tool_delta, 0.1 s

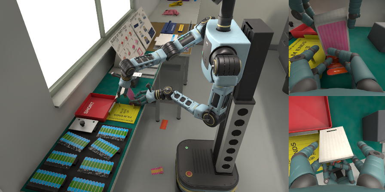R -142 779 1095, -15 93 34, 37 -27 89, 94, tips 17 -53 131, 19 57 131, -19 42 131, -19 -35 131. L -83 840 1093, -93 31 20, 21 0 98, 21, tips 19 -14 117, 19 -51 131, -19 -19 131, -19 13 132. Base. Camera 1675, -2 60 80, 100 3 0

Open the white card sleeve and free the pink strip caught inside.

R500500500500500500501t500499499i500500500m500493500r500503500 L500500500500500500501t500500500i500498502m500501500r500505499 B500500500
